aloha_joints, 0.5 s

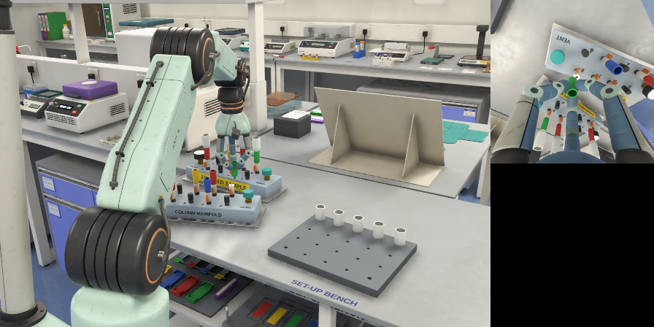R joints -23 38 67 -3 68 -79, 554 240 153, 0 0 -100, -23 97 0, 12, tips 0 -13 146, 12 7 146, -12 7 146. Torso joints 270. Base. Camera -403 -520 635, 74 56 -37, 59 -81 -4
[-0.406, 0.660, 1.167, -0.058, 1.178, -1.379, 0.08, 0.000, -0.013, 0.146, 0.012, 0.007, 0.146, -0.012, 0.007, 0.146, 0.270, 0.000, 0.000, 0.000]

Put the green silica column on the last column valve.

[-0.426, 0.686, 1.144, -0.056, 1.173, -1.360, 0.00, 0.000, 0.001, 0.139, -0.005, -0.003, 0.135, 0.007, -0.004, 0.134, 0.270, 0.000, 0.000, 0.000]
